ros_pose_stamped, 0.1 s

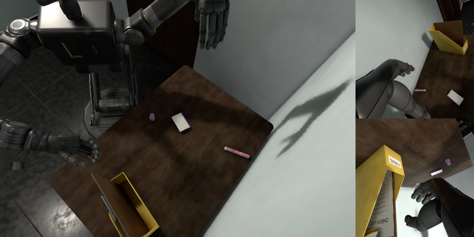R 629 63 234, 59 81 2, -49 38 -79, 40, tips 15 19 125, 21 74 125, 4 74 126, -12 75 122, -27 77 109. L 369 436 520, 0 0 -100, -100 0 0, 96, tips 15 12 123, 21 -106 124, 4 -106 125, -13 -107 122, -28 -104 102. Camera 850 285 903, -47 12 -88, 12 99 7
right_pose: {position: {x: 0.6287, y: 0.0627, z: 0.2335}, orientation: {x: -0.557, y: 0.422, z: 0.012, w: 0.715}}
right_gripper: {position: 0.0401}
right_thumb: {thumb_x: 0.0152, thumb_y: 0.0193, thumb_z: 0.1245}
right_index: {index_x: 0.0210, index_y: 0.0742, index_z: 0.1252}
right_middle: {middle_x: 0.0041, middle_y: 0.0745, middle_z: 0.1256}
right_ring: {ring_x: -0.0124, ring_y: 0.0752, ring_z: 0.1218}
right_little: {little_x: -0.0274, little_y: 0.0771, little_z: 0.1092}
left_pose: {position: {x: 0.3689, y: 0.4359, z: 0.5197}, orientation: {x: 0.707, y: -0.707, z: 0.000, w: 0.001}}
left_gripper: {position: 0.0960}
left_thumb: {thumb_x: 0.0150, thumb_y: 0.0120, thumb_z: 0.1231}
left_index: {index_x: 0.0211, index_y: -0.1056, index_z: 0.1242}
left_middle: {middle_x: 0.0040, middle_y: -0.1062, middle_z: 0.1253}
left_ring: {ring_x: -0.0126, ring_y: -0.1069, ring_z: 0.1215}
left_little: {little_x: -0.0282, little_y: -0.1044, little_z: 0.1022}

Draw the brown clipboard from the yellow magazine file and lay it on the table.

right_pose: {position: {x: 0.6346, y: 0.0718, z: 0.2368}, orientation: {x: -0.467, y: 0.504, z: 0.052, w: 0.725}}
right_gripper: {position: 0.0404}
right_thumb: {thumb_x: 0.0150, thumb_y: 0.0194, thumb_z: 0.1247}
right_index: {index_x: 0.0209, index_y: 0.0746, index_z: 0.1253}
right_middle: {middle_x: 0.0041, middle_y: 0.0746, middle_z: 0.1256}
right_ring: {ring_x: -0.0124, ring_y: 0.0750, ring_z: 0.1217}
right_little: {little_x: -0.0273, little_y: 0.0769, little_z: 0.1092}
left_pose: {position: {x: 0.3690, y: 0.4357, z: 0.5198}, orientation: {x: 0.707, y: -0.707, z: 0.000, w: 0.001}}
